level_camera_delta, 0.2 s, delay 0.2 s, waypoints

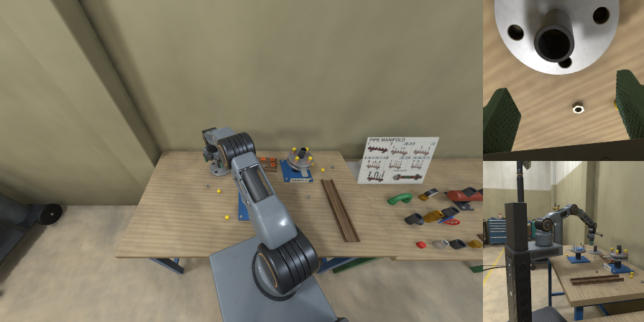R -151 688 620, -1 100 -1, 91 0 -42, 92. Base. Head -21 48. Camera 1610, 0 74 67, 100 0 0

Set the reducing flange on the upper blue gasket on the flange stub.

R514514530501499499460 B500500500
